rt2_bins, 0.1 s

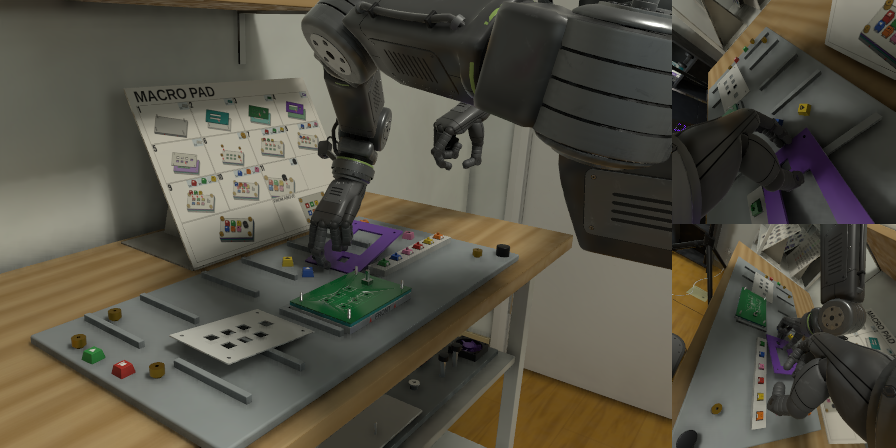R 392 -213 153, 0 0 -100, 50 87 0, 11, tips 15 23 90, 14 56 91, 6 36 62, -8 34 55, -18 33 50. L 507 -48 31, 1 -21 -98, 5 -98 21, 40, tips 13 -11 104, 20 -61 106, 5 -66 106, -8 -34 56, -18 -33 50. Base. Camera -41 673 361, 58 -76 -30, -79 -61 3

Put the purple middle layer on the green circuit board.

0 128 128 128 128 128 128 222 128 128 128 128 128 128 128 128 128 128 128 128 128 128 128 128 128 128 128 128 128 185 129 127 127 128 129 128 128 128 128 128 128 128 128 128 127 128 128 128
